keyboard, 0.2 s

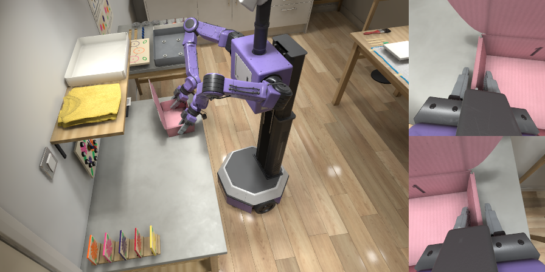R -261 1109 1271, -68 73 -5, -25 -16 96, 34. L -202 1112 1053, -61 73 -30, -26 17 95, 34. Base. Camera 1150, -4 74 67, 100 6 0

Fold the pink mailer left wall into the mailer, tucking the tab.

R> d7 r33 w2 k4 e1 l5 x1 L> d4 r33 w3 i5 l3 x1
